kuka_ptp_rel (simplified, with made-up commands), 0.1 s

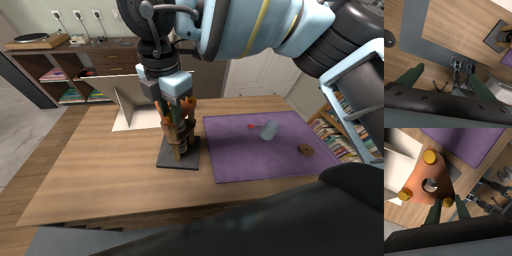R joints 136 18 -85 99 -73 98 -41, 443 -29 271, 1 -1 -100, -82 -57 0, 33. L joints 157 64 -83 121 -51 115 -113, 329 300 383, 0 0 -100, 0 -100 0, 110. Torso joints 384. Base. Camera 197 -20 503, 63 -17 -76, -26 -97 0

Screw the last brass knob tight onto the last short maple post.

R: PTP_REL {A1 -0.70, A2 -0.08, A3 0.85, A4 0.21, A5 -0.67, A6 0.56, A7 -11.36}
L: PTP_REL {A1 -0.01, A2 0.07, A3 0.00, A4 0.08, A5 0.01, A6 -0.02, A7 0.00}
